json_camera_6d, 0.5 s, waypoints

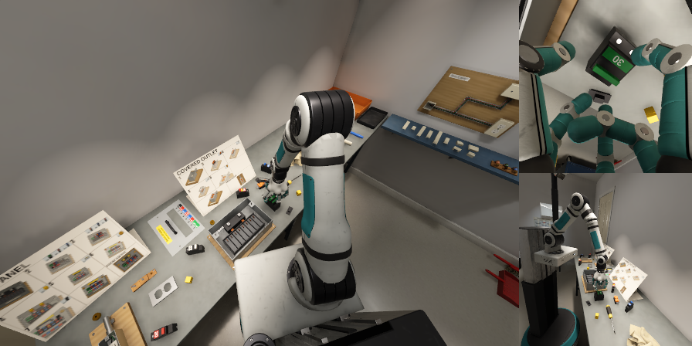R 89 124 934, 0 64 77, 89 -35 29, 55, tips 0 -61 147, 53 -17 147, -12 -17 93, -15 20 147, -23 -7 147. Base. Camera 921, 0 -64 -77
{"arm": {"position": [0.089, 0.124, 0.934], "rotation": [-0.453, -0.684, 0.571, 0.891, -0.349, 0.289], "gripper": 0.055, "thumb": [0.000, -0.061, 0.147], "index": [0.053, -0.017, 0.147], "middle": [-0.012, -0.017, 0.093], "ring": [-0.015, 0.020, 0.147], "little": [-0.023, -0.007, 0.147]}, "base": [0.000, 0.000, 0.000]}

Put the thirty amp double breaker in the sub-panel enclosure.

{"arm": {"position": [0.092, 0.159, 0.975], "rotation": [-0.419, -0.700, 0.578, 0.908, -0.321, 0.269], "gripper": 0.055, "thumb": [0.000, -0.061, 0.146], "index": [0.053, -0.017, 0.146], "middle": [-0.012, -0.017, 0.094], "ring": [-0.014, 0.020, 0.147], "little": [-0.023, -0.007, 0.147]}, "base": [0.000, 0.000, 0.000]}
